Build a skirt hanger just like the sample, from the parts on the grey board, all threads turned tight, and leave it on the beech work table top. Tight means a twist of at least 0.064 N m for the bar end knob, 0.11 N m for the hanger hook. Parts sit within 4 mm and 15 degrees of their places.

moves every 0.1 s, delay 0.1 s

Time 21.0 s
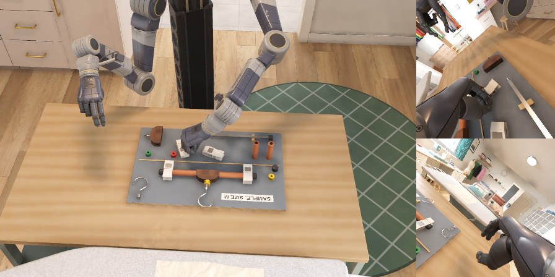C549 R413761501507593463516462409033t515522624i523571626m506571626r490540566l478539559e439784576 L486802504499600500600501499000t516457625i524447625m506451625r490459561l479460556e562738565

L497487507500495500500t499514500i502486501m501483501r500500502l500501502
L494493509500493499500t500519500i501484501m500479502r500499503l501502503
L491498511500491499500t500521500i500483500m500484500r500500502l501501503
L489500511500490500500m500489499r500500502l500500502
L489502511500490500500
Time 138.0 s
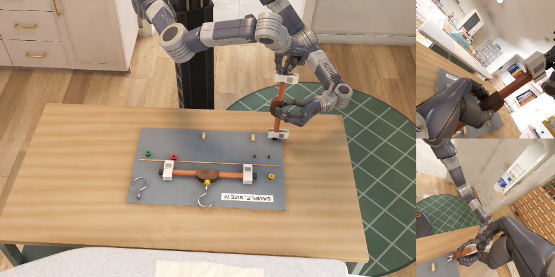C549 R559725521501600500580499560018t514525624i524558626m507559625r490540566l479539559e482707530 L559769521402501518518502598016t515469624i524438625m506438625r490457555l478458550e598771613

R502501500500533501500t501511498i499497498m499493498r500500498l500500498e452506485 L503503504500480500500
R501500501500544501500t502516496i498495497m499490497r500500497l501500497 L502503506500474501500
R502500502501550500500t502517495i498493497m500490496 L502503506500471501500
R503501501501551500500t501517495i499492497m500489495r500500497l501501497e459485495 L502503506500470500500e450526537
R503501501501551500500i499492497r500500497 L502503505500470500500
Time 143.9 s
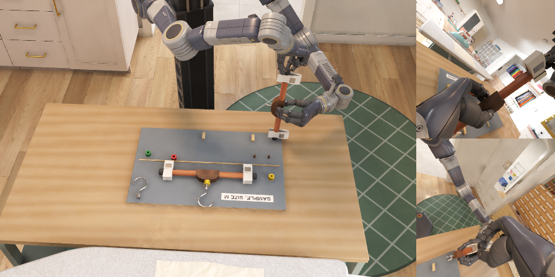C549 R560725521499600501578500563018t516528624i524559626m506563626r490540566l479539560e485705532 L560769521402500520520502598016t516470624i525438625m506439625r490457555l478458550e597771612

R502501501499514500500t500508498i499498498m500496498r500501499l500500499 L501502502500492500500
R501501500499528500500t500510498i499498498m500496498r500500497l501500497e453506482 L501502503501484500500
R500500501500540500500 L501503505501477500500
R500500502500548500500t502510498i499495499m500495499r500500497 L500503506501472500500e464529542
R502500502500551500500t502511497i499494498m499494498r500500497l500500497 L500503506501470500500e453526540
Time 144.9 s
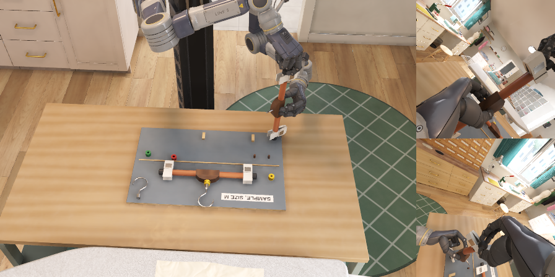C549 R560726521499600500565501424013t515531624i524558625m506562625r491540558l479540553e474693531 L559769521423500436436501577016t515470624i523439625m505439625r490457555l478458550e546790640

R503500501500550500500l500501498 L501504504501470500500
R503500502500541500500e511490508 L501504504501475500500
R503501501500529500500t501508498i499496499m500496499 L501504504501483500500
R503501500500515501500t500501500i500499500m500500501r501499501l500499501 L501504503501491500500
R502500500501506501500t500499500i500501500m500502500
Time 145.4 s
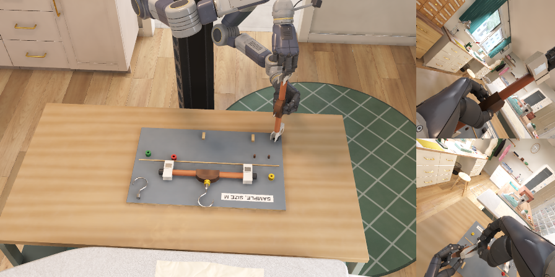C549 R560726521500600499506499400015t515531624i524559625m506562625r490540557l478541552e489689538 L560769521453501412412501547016t515470624i523439625m505439625r490457555l478458550e521783643

Rt500497500i500502500m500503500
R502501501500492500500t500496499i500504499m500503499 L502505502500504500500
R503501501500476500500t500496500m500503500e455500479 L503505501500513501500e516507495
R502501500500462500500t500499500i500503500 L503504499500522501500
R501501500501452500500i500504500r499500501l501500501 L503504498500528500500
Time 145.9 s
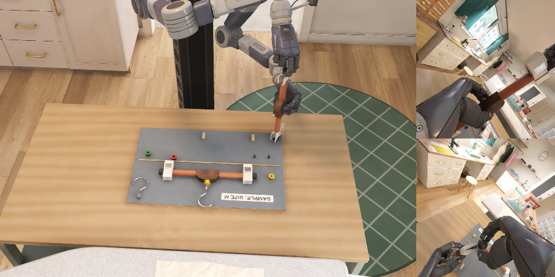C549 R560725522500600500536500407024t515526624i524564625m506567625r491540558l478540552e481690534 L560769520438500422422501562016t515470624i523439625m505439625r490457555l478458550e531787641

R501501500501447500500t500500501m500501500r499500503l500500502e439522476 L503504498500531500500
R502500500500447499500i500503500r500500503l500500503 L504504499501532500500e590503493
R502500501500448499500t500499500m500501500 L503504499501531500500e585492485
R502500500500449500500t500499500r500500502 L501504497501530500500
R502501498500449500500r500500502l500500502 L501504496501530500500
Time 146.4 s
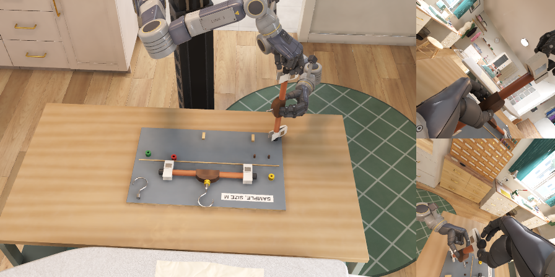C549 R560725522499600500598501479027t515526624i524568625m506568625r491540562l478540556e468703527 L560769521405500469469502595016t515470624i523439625m505439625r490457555l478458550e576786635

R502502499501448500500r500500502 L500504495501530500500t502471488
R502502499500450500500t500505500i500496500m500495500r500501504l501499504 L499503495500529499500
R502501500500456499500e512502503 L499503496500526499500
R502501501500466499500t500505500m500495500 L499503497500520500500
R502500501499481500500t500504500i500496500m500501500 L499502498500510500500
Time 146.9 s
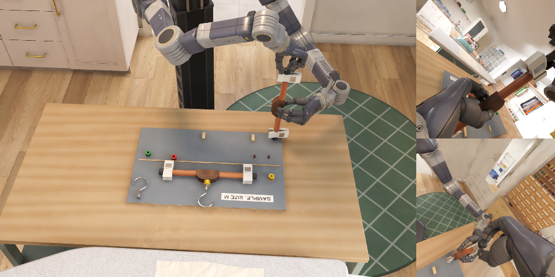C549 R560726521501600501581499559019t515530624i524564625m506564626r490540566l479539560e482706531 L560769521401500517517502598016t515470624i523438625m505439625r490457555l478458550e596772613

Rt500504500i500496500m500501500
Rt500499500
Ri500496500
Rt500506498i499499499m500497499r500500499l500500499
R502501500t501512497i499497499m500495498r500500497l500500497
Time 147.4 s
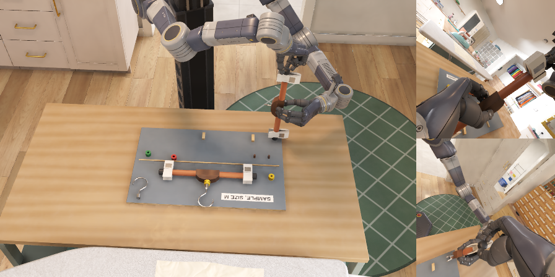C549 R560725521500600500578500563018t515529625i524560625m506565625r490540566l479539560e484706532 L560769521402500519519502598016t515470624i523439625m505439625r490457555l478458550e597771612

Ri499498499l501500497
Ri499496499r500500497
Rt501511497i499495498m500495498r500500497l501501497
R502501500500503500500t501513496i499494498m500494498 L500503501500499500500
R502501500500515500500r500500497l500500498 L500503502501492500500
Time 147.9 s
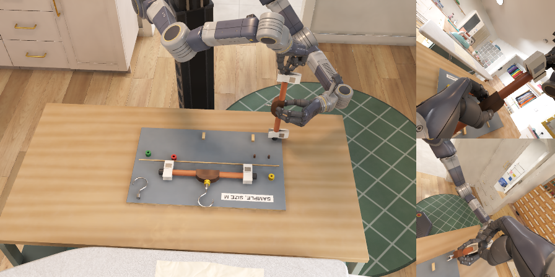C549 R560725521500600500579500561014t515532624i523560625m506563625r491540561l479540555e483706531 L560769521402500519519502598016t515470624i523438625m505439625r490457555l478458550e597771612

R502501501500529501500i499495499r499500497l500500498 L500503503501483499500
R502501502500542501500l500500498e448504485 L500503504501476499500t501472488e475527539
R502501502500549500500r500501497l500501498 L500504505500472500500e463529541
R503501502500551500500t501513496i499495498r500501498l500501498 L500504505500470500500e451528537
R504501502500551500500t502516495i499494497m499493497 L500504504501470500500
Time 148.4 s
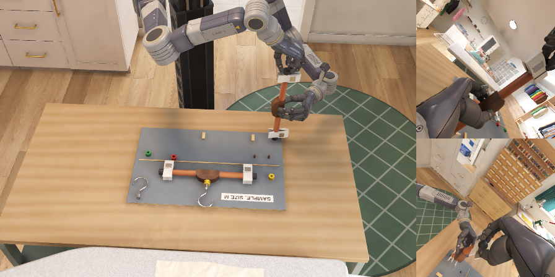C549 R560725521499600500599501489014t515532624i523560625m506563625r490541557l479540552e469703527 L560769521403501475475501597016t515469624i523438625m505439625r490457555l478458550e581785633

R504501501500551500500t502518494i499493497m499492496r500501499l500501499 L501504504501470500500
R504501501501552501500 L501504504500469500500
R504501500501554501500m500492497r500501499e504475508 L500504504500468500500
R504501500500555500500r499501499e513477511 L500504504501468500500
R504501500499549500500e515484511 L501504505502471500500
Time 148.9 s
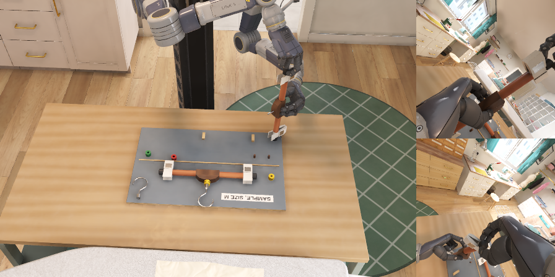C549 R560726521499600500545500410013t514533624i524560624m506564625r490542556l478541551e479690534 L560769520433500426426501567016t515470624i523438625m505439625r490457555l478458550e536788640

R504501501500539501500t503515495i499494498e512490509 L501504505501476500500
R504501500501526501500t501507498i499497499m500496499 L501505503501484500500
R504501500501512501500t500499500i499500500m500501500r501500500 L502505502501492500500
R503501500500504500500t499498500i500501500m500502500
Rt500497500i500502500m500503500
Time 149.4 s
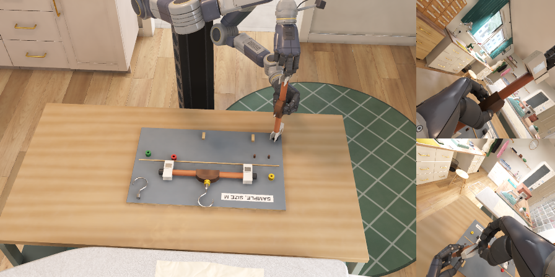C549 R561726521499600500504500400017t514532624i524562625m506566625r490542556l478541551e490688540 L560769520453501412412501547016t515470624i523439625m505439625r490457555l478458550e521783642

R502501501500489500500t500496500i500503500m500503500 L502505502500506500500
R502501501501473501500i500503500m500503500 L503505501500515500500
R501501501501460500500m500501500e441506473 L504505499500524500500
R501501501501451499500t500498500i500502500m500499500r500498502l500499501 L504504498500529500500
R501500501500447499500t501498500i500502500m500499500r500497503l501497503e438522475 L503504498500531500500
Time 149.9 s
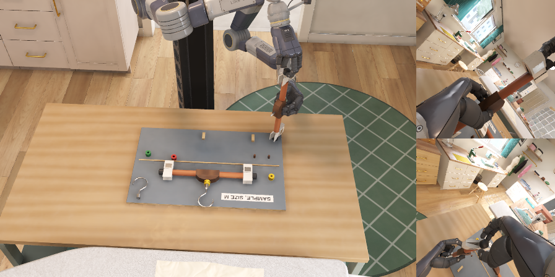C549 R560726522499600501556501417024t514528624i524565625m506569625r491542557l478541551e477691532 L560769520428501431431502572016t515470624i523439625m505439625r490457555l478458550e542789640

R501499500500447499500r499499506l500498505 L503504499501531501500
R501500500500448499500i500502500r499500505l500500504 L503504499501531500500
R501501499501449499500t500499500r500500503l500500503e473531489 L502504497501531500500
R501501498501449500500r500500502 L501505496501530500500
R501501498500448500500r500500502l500500502 L500504496500530500500
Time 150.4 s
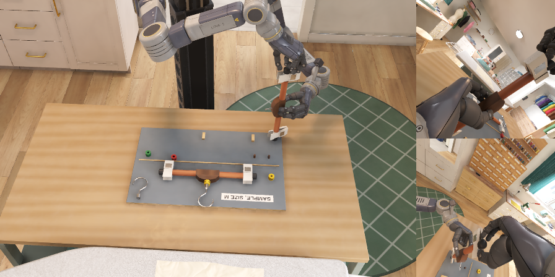C549 R560725521499600501600501501027t515526624i524568625m506568625r490540563l478539557e470704527 L560769521402500482482501598016t515470624i523439625m505439625r490457555l478458550e585783631

R501502500500450499500r500500502l500500502 L500504496500529500500
R501502500500458499500r500500502 L500503496500525499500
R502501500500469500500r500500502l501500501e508497503 L500503497500518499500e514475462
R502500501499484500500l501500501 L499503499500509500500
L499503501
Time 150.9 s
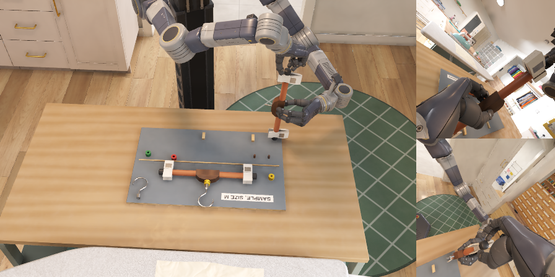C549 R560726521501600501578499563027t515526624i524568625m506568625r490540566l479539559e484705531 L560769521402500520520502598016t515470624i523438625m505439625r490457555l478458550e598770612

hold
hold
Lt500472489i498512496
hold
R503502499
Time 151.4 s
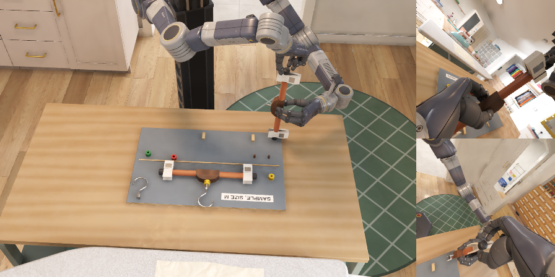C549 R560726521500600500578499563027t515526624i524568625m506568625r490540566l479539559e484705531 L560769521402500520520502598016t515470624i523438625m505439625r490457555l478458550e598770612

R503502499
hold
hold
R503500500500500501500t500501500i500499500m500498500
Rt500504500i500497500m500495500
R503500500
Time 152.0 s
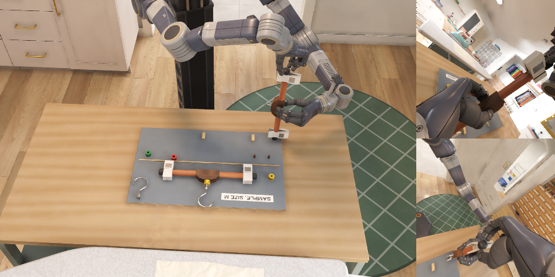C549 R560726521500600500578500563026t515526624i524567625m506567625r490540566l479539559e485705532 L560769521402500520520502598016t515470624i523438625m505439625r490457555l478458550e598770612

Rt500504500i500497500m500495500
Rt500503500i500497500m500495500
Rt500503500i500497500m500495500
Rt500498500i500497501m501500500
R502501500500502500500i500497500 L500503500500499499500
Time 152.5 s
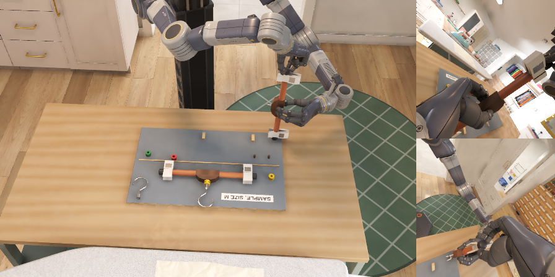C549 R560726521500600500578500563017t515529624i524563625m506561626r490540566l479539559e485705532 L560769521402500520520502598016t515470624i523438625m505439625r490457555l478458550e598770612

R502501501500514500500i500496500 L501503501501492499500
R502501501500528501500i500494500 L501504503501484500500
R501500501500540501500e448505484 L501504504500476500500
R501500501500548500500t500503500i499499500m499498500 L501504505500471499500
R501501502500551500500t501509498i499498498m499495498r500500499l500500499e452488492 L500504506500470499500
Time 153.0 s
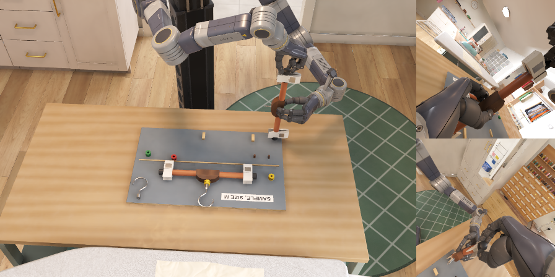C549 R560725521499600500598501520018t515527624i524557626m507562626r490540566l479539559e471705527 L560769521400500493493501600016t515469624i523438625m505439625r490457555l478458550e588781629

R502501502500551500500t502516496i498495497m499492497r500500497l500500497 L501504505500470500500
R503502501500549500500t502518495i498491497m500491496 L502504504500471500500t499473490i498514495m500517491
R504501501500547500500r500500497 L502505504501472500500
R503501501501548500500i499491497m500490496r500500497l501501498e496476506 L502503503500471500500
R503501501501550500500t501512497i499494498m499492497l501501498e507483507 L501503503500469500500
